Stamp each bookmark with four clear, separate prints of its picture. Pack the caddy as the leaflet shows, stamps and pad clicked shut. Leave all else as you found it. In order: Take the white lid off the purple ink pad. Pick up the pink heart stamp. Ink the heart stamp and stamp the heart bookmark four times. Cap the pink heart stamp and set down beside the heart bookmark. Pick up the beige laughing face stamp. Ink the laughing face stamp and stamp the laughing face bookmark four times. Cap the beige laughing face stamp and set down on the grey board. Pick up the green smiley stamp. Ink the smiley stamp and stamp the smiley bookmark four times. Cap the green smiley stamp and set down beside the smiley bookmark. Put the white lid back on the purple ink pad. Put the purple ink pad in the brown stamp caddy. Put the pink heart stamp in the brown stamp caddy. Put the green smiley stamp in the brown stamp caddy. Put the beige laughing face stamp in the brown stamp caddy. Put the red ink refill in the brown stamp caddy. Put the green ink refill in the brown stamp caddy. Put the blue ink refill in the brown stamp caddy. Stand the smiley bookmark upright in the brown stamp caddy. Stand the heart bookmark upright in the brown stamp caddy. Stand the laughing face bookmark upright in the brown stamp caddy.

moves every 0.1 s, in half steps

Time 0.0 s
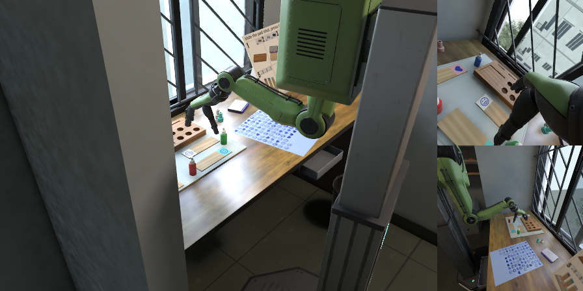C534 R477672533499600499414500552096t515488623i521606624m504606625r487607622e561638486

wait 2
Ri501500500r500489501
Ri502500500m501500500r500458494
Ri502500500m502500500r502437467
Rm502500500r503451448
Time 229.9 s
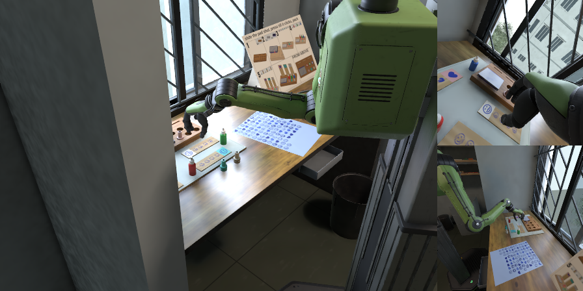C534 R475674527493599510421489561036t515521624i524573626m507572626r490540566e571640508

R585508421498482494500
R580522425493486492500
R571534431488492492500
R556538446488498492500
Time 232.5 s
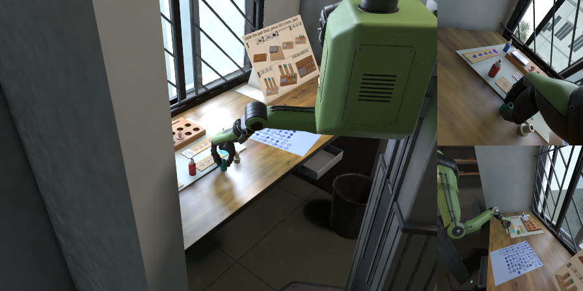C534 R496690506500600500413500549013t515531624i524559625m507560625r490540566e591641496

Rt500504500i500494500m500494500
Rt500505500i500495500m500495500
Rt500499500i500501500m500495500
Rt500504499i499497499m499498499
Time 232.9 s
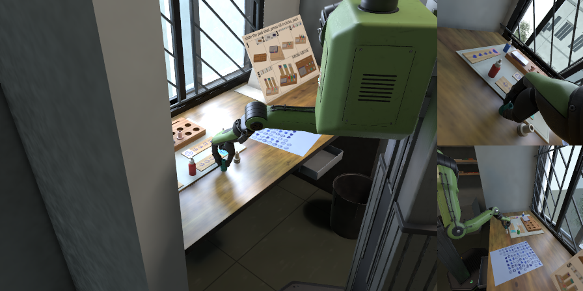C534 R496689506500600500413500549009t515532625i524556626m507556626r490540566e591641496

Rt501511497i498494498m499496498r500500499
Rt501515495i498492497m499496497r500500497
hold
Rt502514496m500495498r500500497
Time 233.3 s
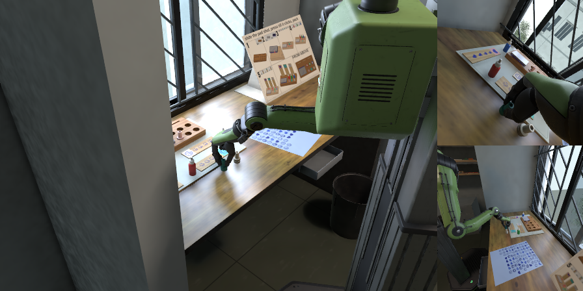C534 R496690506500600500413500549006t515534624i524555626m506555625r490540563e591641496

Ri498492497r500500497
Ri498491497m500494497
Rr500500497
Rt502514495
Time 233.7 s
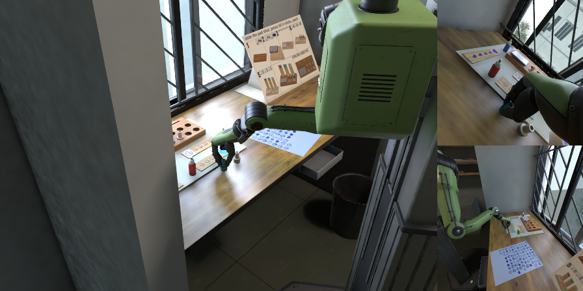C534 R496690506500600500413500549006t515534624i524555626m506555625r490540559e591641496

R500498500t502515495r500501497
R497484503500502500500i498491497
R493472509501506502500m500494497
R485472521501512502500t502515495i498490496r500501499
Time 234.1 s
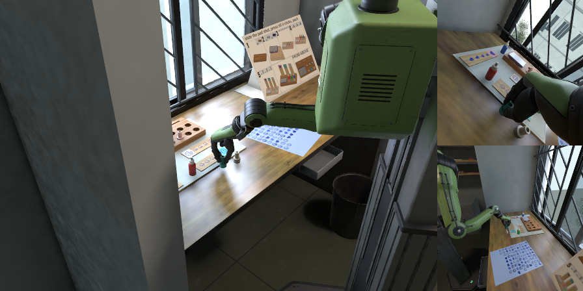C534 R495686508499600500415499552006t515534624i524555626m507555625r490541557e591641497

R475480534500516500500t502516495m499493497
R459482555502522499500
R445480573502528499500
R436476588503532501500r500501499
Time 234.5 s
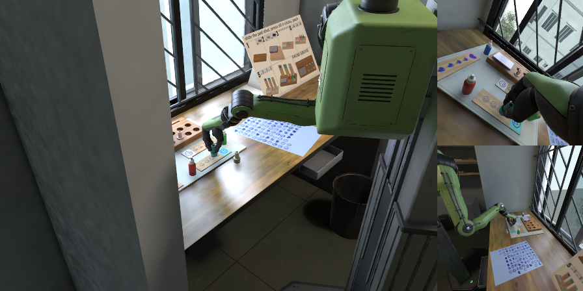C534 R486682520500600501425499566005t515535624i524555626m506554625r490542556e581641503

R433474591503532501500t502517494i497489496
R434472593504530500500
R435472590503526501500
R440472586503522503500
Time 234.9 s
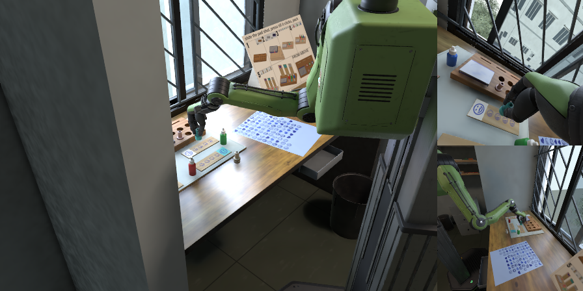C534 R472677538500600503440497580005t514535624i524555626m506554625r490543555e563639510

R446476580503518503500
R460486563503512501500
R472498543
R486516525502498499500
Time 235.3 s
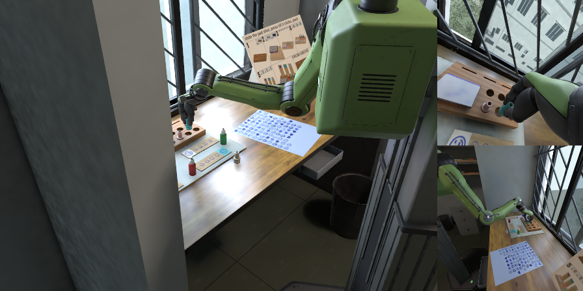C534 R464675549499600504445496584005t514535624i524555626m506554625r490543555e551635513

R496528510503494501500
R501522504
hold
R500500500
hold
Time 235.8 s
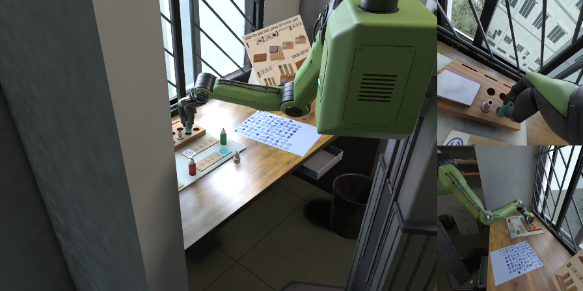C534 R464679550499600505443496582005t514535624i524555626m506554625r490543555e551636513

hold
hold
R500500500500500500500
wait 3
R500500500495512498500
R498500501488522496500t503517494i497488495
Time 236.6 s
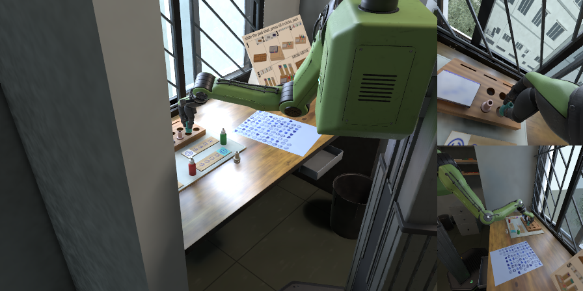C534 R464679550500600502447498585005t514535624i524555626m506554625r490543555e551636513

R496500501485528495500
R498502501486530493500
R501502502486530493500
R501502502487530494500
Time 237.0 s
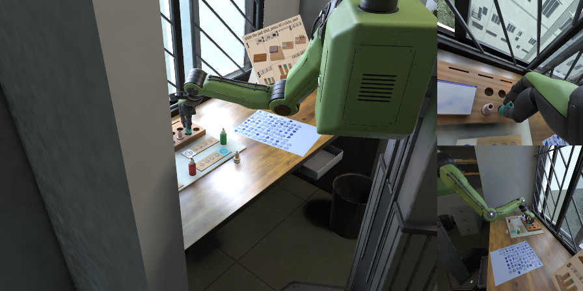C534 R463680550503600491466509594005t514535624i524554626m506554625r490543555e543634512

R500504504488528492500
R498504505487526488500
R498504505487524488500
R498504505489520489500
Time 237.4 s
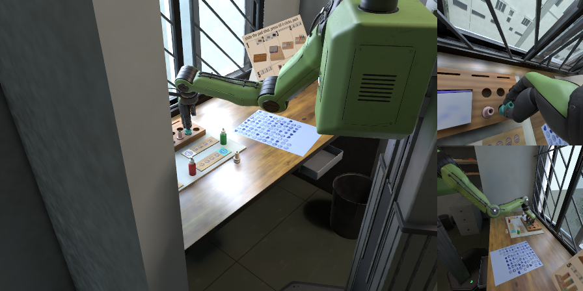C534 R463681551508598481485520597005t514535624i524554626m506554625r490543555e535631511

R500506504493512492500
R498504505i497488495m500495498
R500504504504494505500
R499502503511484511500
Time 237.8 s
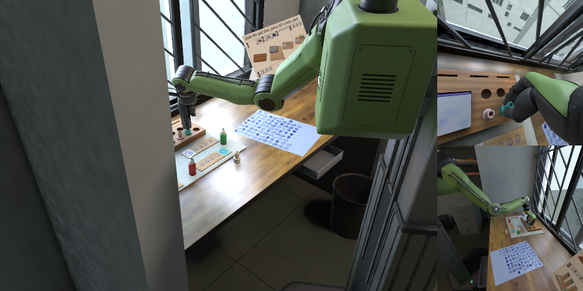C534 R463682552508598481486520597005t514535624i525554626m506554625r490543555e532629511

R502502499517474515500
R503500497520466518500
R505502491520460518500
R503504492519462516500
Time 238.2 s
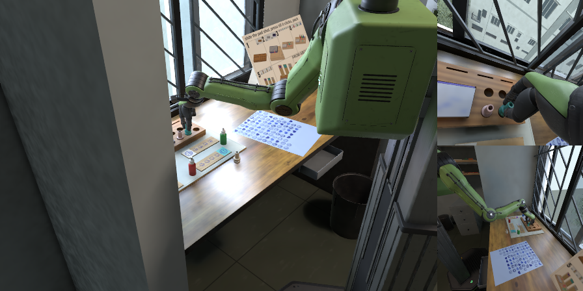C534 R463682551499600495461505592005t514535624i525554626m506554625r490543555e544634512

R503506492515470511500t504517494i496487494m500494497
R503506492510478509500
R502510493506486504500
R501512497
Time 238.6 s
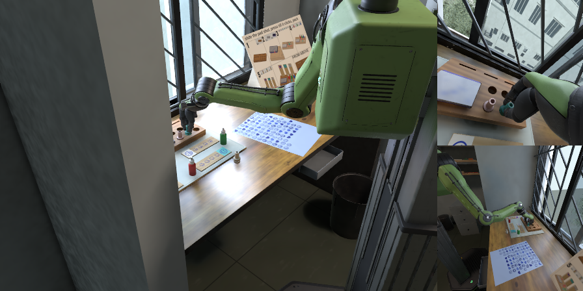C534 R463683550495600501448496585005t514535624i524554625m506554625r490543555e552636512

R499510498
hold
R499500498500500500500
hold
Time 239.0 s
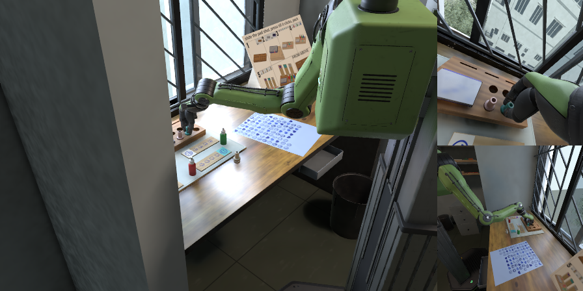C534 R463684550495600501448497585005t514535624i524554625m506554625r490543555e552636512

Rt503513496i497490496m500496498
Rt501504499i499497499m500499500
Rt500499500i500501500m500501500
Rt500498500i500502500m500502500
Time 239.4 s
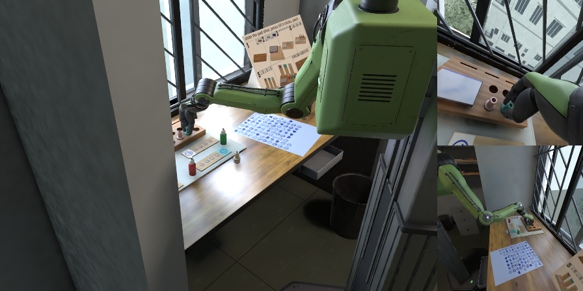C534 R463684550495600501448497585008t514533624i524556626m506555625r490543555e552636512

R500502500t500497500i500503500m500503500
Rt500496500i500504500m500504500
R500500500t501495500i500508500m500509500r500498504
Rt501498500m500507500r500499505
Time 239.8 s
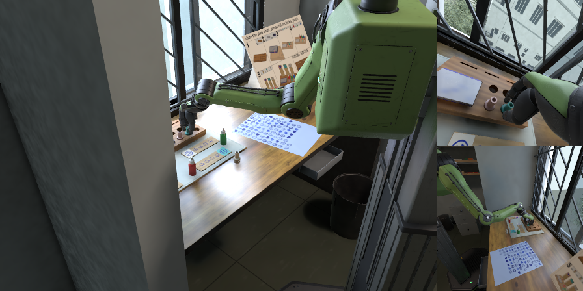C534 R463685550495600501448497585019t514528624i524562626m506562625r490542558e552636512

Rt501500500i500504500m500504500r500499505
Rr500499506
Rt500501500r500499505
Ri499500500r500499504
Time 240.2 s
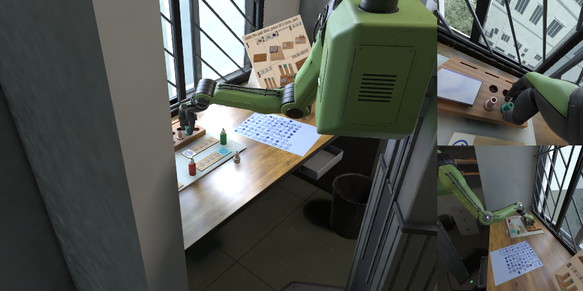C534 R463684550495600501448497585021t515529624i524565626m506564625r490541564e552636512

hold
hold
R500474500500506500500
R503450497500510500500t500496500i500504500m500504500
R508446493503506501500t500492500i500508500m500508500
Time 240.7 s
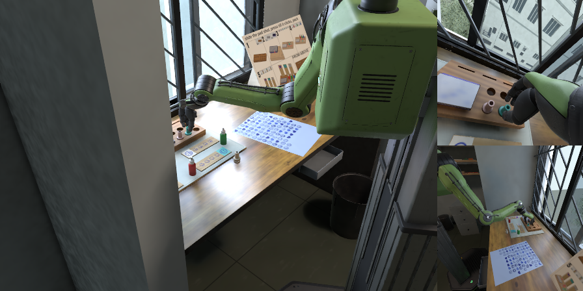C534 R464680550495600501451497587022t515528624i523565626m506565625r490540566e552636513

R518462486505498502500
R523478482507490502500
R524490480507486502500
R529498476508482503500
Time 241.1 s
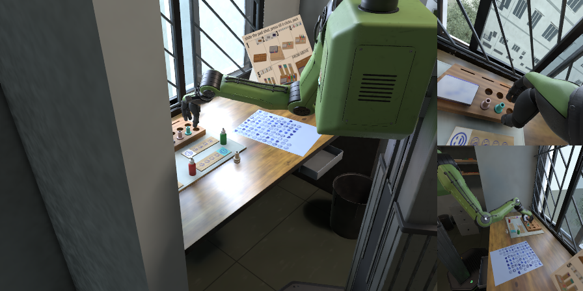C534 R468674547493600505447492584036t515522624i523572626m506572625r490540566e558636514

R536500471510480503500
R548500459506480500500
R562500450504484499500
R573502441500484496500
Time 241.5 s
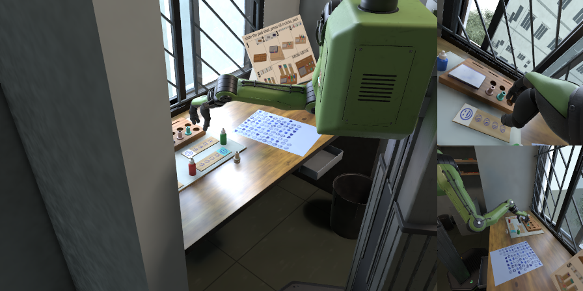C534 R477674540492599509436488576036t515521624i523573626m506572625r490540566e572635516

R579502434500484494500
R582506431500480494500
R583510433498478494500
R580522436494484491500
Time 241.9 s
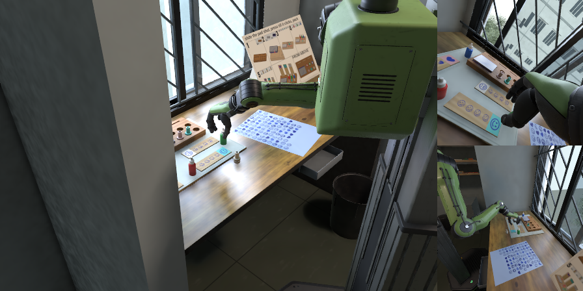C534 R494674527494599508426490566036t515521624i523573626m506572625r490540566e590631517

R571532442490492491500
R555536454488500492500
R539532467491502493500
R520520481494502496500
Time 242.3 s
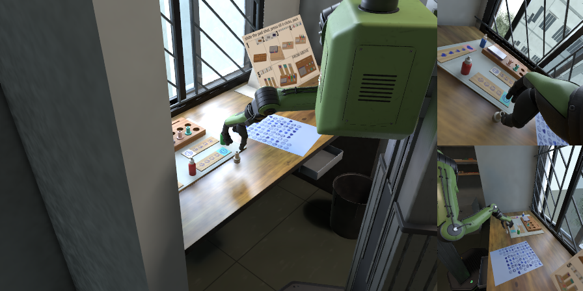C534 R506680517499600501424499565036t515521624i523573626m506572625r490540566e599629513

hold
hold
hold
hold
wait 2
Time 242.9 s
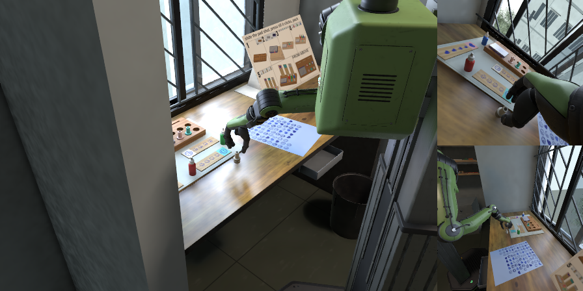C534 R507681516500600500424500565036t515521624i523573626m506572625r490540566e600630512

R500516504500498500500
R498532507500496500500
R498540507500492500500
R499536503500492500500
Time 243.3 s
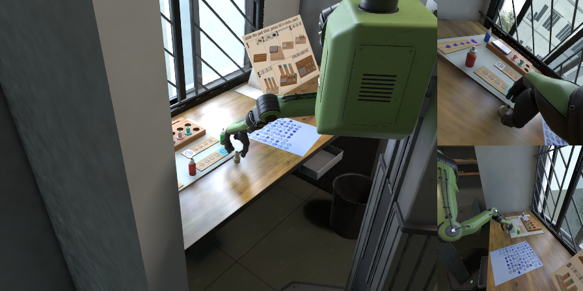C534 R507688517500600500421500562036t515521624i523573626m506572625r490540566e600631511

R500522500500494500500
hold
hold
Rt500506500i500495500m500496500
Ri500494500m500495500
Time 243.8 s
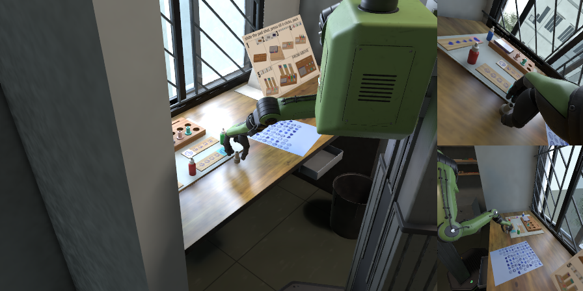C534 R507689517500600500420500561034t515522624i523571626m506571625r490540566e600631510

Rt500506500i500494500m500495500
Rt500505500i500494500m500495500
Rt500504500i500494500m500495500
Rt500504500i500493500m500495500
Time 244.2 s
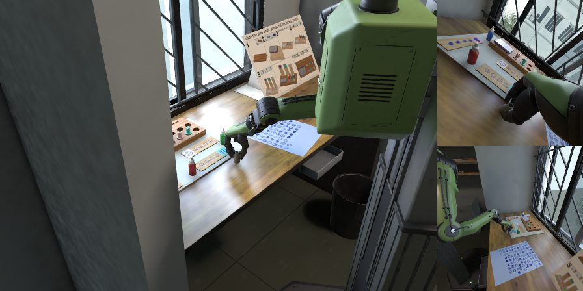C534 R507689517500600500420500561019t515530625i523563626m506565625r490540566e600631510

Rt500504500i500493500m500495500
Rt500505500i500493500m500495500
Rt500505500i500493499m500495500
Rt500500499i500498499m500495500
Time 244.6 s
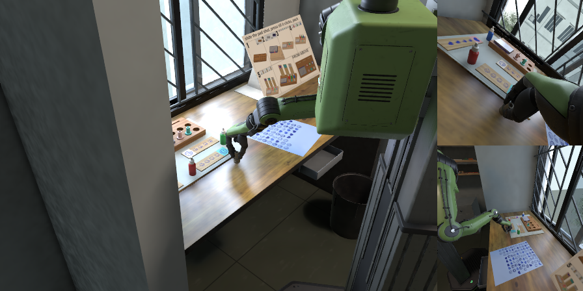C534 R507689517500600500420500561009t515533625i524556626m506558625r490540566e600631510

Rm500495500
Rt500500499m500494499
Rt501509499i499495499m500499499
Rt501515497i499493498m500498498r500500497
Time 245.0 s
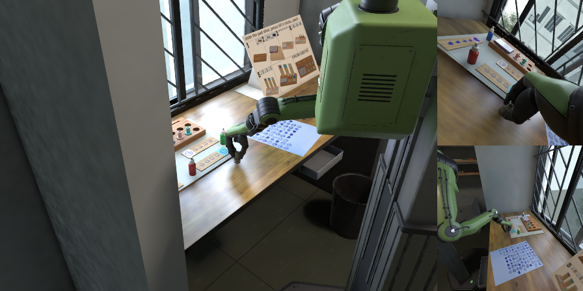C534 R507689517500600500420500561008t515532624i524555626m506554626r490540566e600631510

hold
Rt502513496i498492497m500495497r500500497
Rr500500497
hold
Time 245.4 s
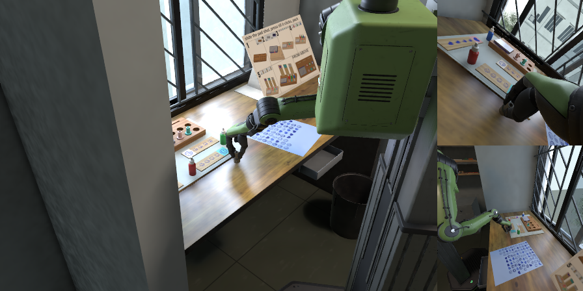C534 R507689517500600500420500561006t514535624i524555626m507556625r490540562e600631510

Rr500500497
R502496499
R504476494r500501497
R509452486502500499500
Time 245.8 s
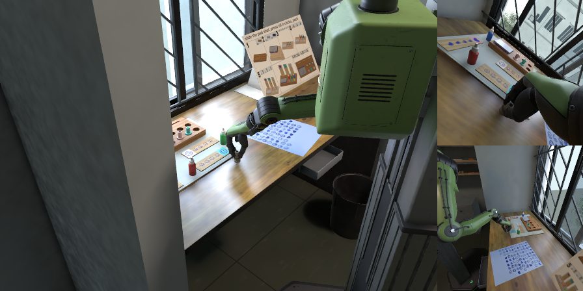C534 R507689517500600500421500561006t514535624i524555626m507556625r490540559e601631510

R514438475504494500500
R516438470504488500500r500501499
R504450483504494500500t503514495i498491496m499494497
R487466505504506500500t503516495i498490496m499493497r500501499
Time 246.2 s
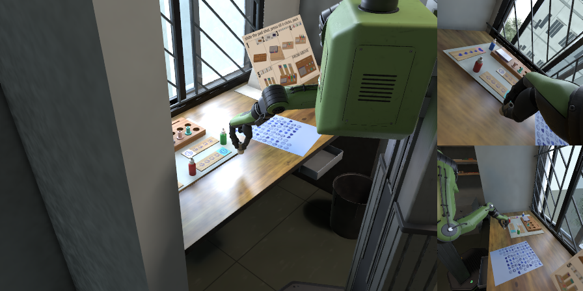C534 R510676513500600503418498557006t514535624i524555626m506556625r490542557e603626515

R461484533504520499500t503513496i498492497m499495498r499501499
R446496554503530497500
R434500567503534497500i497491497
R429498576504534499500t503514495
